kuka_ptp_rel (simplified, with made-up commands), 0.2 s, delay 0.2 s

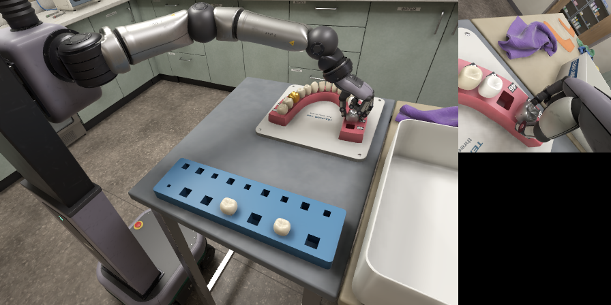R joints 93 25 -80 63 81 -45 2, 368 -687 55, 0 1 -100, 3 -100 -1, 17, tips 13 18 104, 12 58 105, 6 38 53, -9 36 47. Torso joints 775. Base. Camera -245 -760 477, 58 46 -67, 52 -84 -13

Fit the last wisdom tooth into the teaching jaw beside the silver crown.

PTP_REL {A1 2.93, A2 -0.44, A3 -1.46, A4 1.92, A5 -0.18, A6 -1.19, A7 -3.17}
GRIP(26.6)
SET_middle({middle_x 0.0, middle_y 0.7, middle_z 4.4})
SET_ring({ring_x 0.0, ring_y 0.0, ring_z 2.0})
